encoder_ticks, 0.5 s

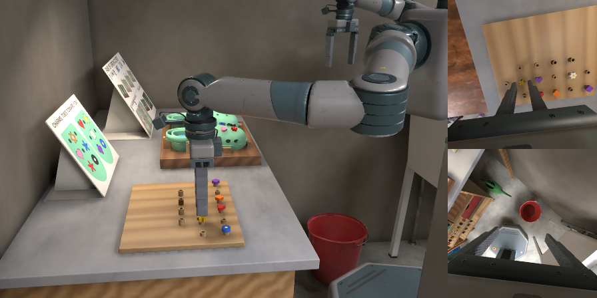R joints 99 34 -78 115 -76 101 -96, 507 -124 248, 0 0 -100, 0 -100 0, 128. L joints 102 126 -100 96 -97 91 -151, 128 800 57, 0 0 -100, 86 -52 0, 30. Torso joints 656. Base. Camera -581 1276 501, 75 -57 -34, -60 -80 0
3170,2429,1155,3362,1181,3201,956,128,3212,3483,910,3139,944,3080,334,30,656,0,0,2048

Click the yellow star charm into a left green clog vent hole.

3170,2429,1155,3362,1181,3202,957,128,3215,3482,880,3135,936,3051,334,30,656,0,0,2048
